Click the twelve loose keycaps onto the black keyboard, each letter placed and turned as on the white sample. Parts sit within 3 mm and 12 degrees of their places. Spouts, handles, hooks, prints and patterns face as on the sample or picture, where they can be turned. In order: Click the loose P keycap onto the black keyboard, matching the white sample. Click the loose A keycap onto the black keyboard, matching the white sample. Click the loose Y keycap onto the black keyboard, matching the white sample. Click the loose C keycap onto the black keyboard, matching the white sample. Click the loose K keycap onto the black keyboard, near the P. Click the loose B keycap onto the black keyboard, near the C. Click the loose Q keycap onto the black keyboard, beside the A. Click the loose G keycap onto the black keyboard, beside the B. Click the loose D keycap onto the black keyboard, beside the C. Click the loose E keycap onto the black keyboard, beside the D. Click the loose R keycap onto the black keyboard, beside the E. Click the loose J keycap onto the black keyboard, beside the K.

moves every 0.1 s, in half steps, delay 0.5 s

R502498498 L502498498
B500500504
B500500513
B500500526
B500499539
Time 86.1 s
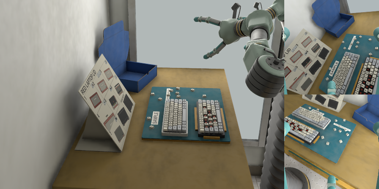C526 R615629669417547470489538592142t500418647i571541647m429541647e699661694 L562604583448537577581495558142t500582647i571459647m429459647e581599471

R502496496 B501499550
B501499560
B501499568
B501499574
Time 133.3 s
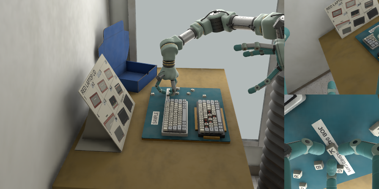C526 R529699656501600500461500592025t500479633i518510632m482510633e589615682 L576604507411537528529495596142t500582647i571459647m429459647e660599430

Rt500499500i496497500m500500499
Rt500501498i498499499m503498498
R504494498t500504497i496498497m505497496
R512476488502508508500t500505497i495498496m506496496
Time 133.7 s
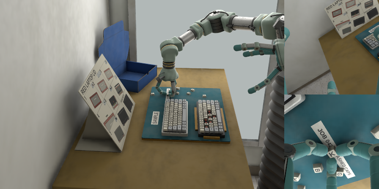C526 R529701656500600500459500591017t500484633i514508633m486508633e589616681 L576604507412537528529495596142t500582647i571459647m429459647e660599430

R524456476504520516500
R542442452504540528500
R558442432502556534500
R569452413496570536500
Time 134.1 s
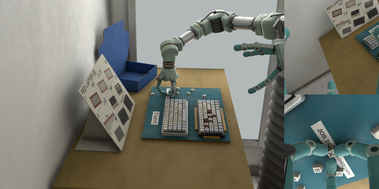C526 R529701656500600500459500591014t500484633i512506633m486508633e589616681 L576604507411537528529495596142t500582647i571459647m429459647e660599430

R575464405488576534500
R581476397480584528500
R587484387472590520500t500505497i494497496m507496496
R593492379466598506500t500506496i493496495m508495495e454516466
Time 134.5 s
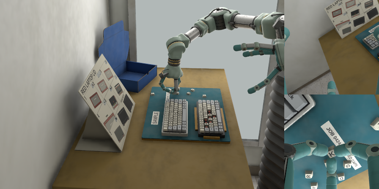C526 R533695651490599503473494596014t500485633i512507633m486508633e593614685 L576604507412537528529495596142t500582647i571459647m429459647e660599430

R595498375464602492500
R591502379466600478500
R583508389474594466500
R569514405484580462500
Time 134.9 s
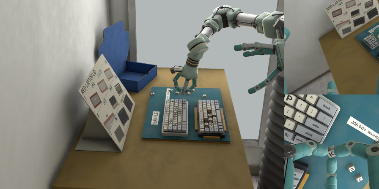C526 R545689634472596506519500598014t500485633i512507633m486508633e598612688 L576604507411537528529495596142t500582647i571459647m429459647e660599430

R552518432494558464500
R534516456498538472500
Ri494497495m507495495
R508502492500508492500t500505497i495497496m506496496
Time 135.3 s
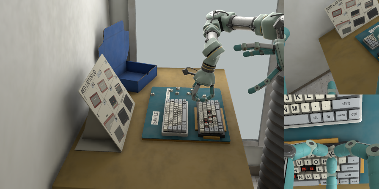C526 R558689616476597502565515575014t500485633i512506633m486508633e589616681 L576604507411537528529495596142t500582647i571459647m429459647e660599430

hold
hold
hold
R502504502500498502500
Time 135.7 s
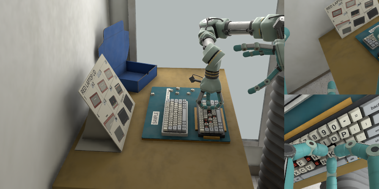C526 R569692601498600500591501541014t500485633i512506633m486508633e579622670 L576604507412537528529495596142t500582647i571459647m429459647e660599430

R502508504498496502500
R502512504
R502508502
R502506500
hold
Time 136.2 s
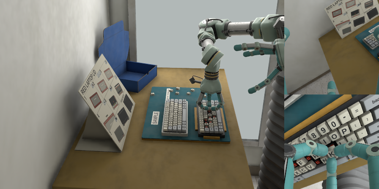C526 R569692601501600500592499539014t500485633i512506632m486508633e578623669 L576604507411537528529495596142t500582647i571459647m429459647e660599430

hold
hold
hold
hold
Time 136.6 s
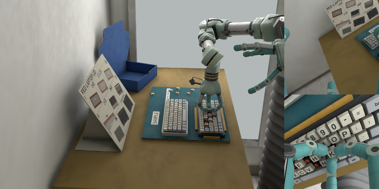C526 R569694601500600499591500541014t500485633i512506632m486508633e579623670 L576604507411537528529495596142t500582647i571459647m429459647e660599430

Rt500502498i498499498m503498498
Rt500500499i499500500m501500500
Rt500498500i501501500m499501500
Rt500497500i502501500m498501500
hold
Rt500499500i502501500m499500500
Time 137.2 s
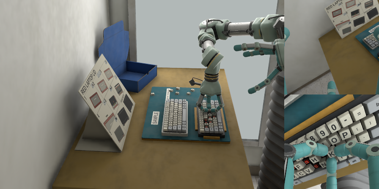C526 R569695601500600499591500541014t500485633i512506632m486508633e579624670 L576604507411537528529495596142t500582647i571459647m429459647e660599430

hold
Ri501501500
hold
Rt500501499m501500499
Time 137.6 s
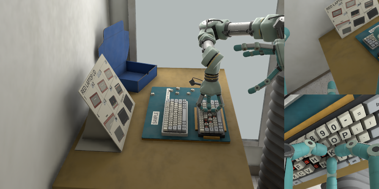C526 R569695601500600499591500541017t500482633i513507632m485509633e579624670 L576604507412537528529495596142t500582647i571459647m429459647e660599430

hold
Rt500501500
hold
hold
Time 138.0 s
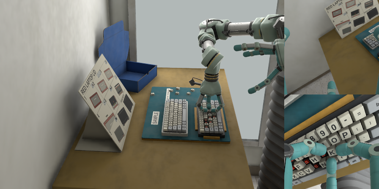C526 R569695601500600499591500541019t500482633i514508632m484509633e579624670 L576604507412537528529495596142t500582647i571459647m429459647e660599430

hold
R504492502t500505500i496498500m504498500
R504488502502498500500
R504490502t500505500i496498500m504498500
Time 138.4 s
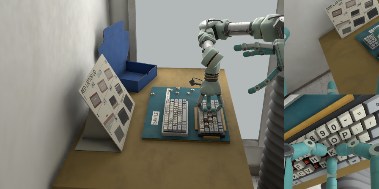C526 R569695601500600499591500541018t500483632i515508632m485509632e579624670 L576604507412537528529495596142t500582647i571459647m429459647e660599430

R504498500t500505500i496497500m504497500
R504504500t500505500i496497500m504497500
R502510500t500505500i496497500m504497500
R502524500t500505500i495498500m504498500
R502536500i495498500m505498500
R504538502t500501499i498498499m502498499
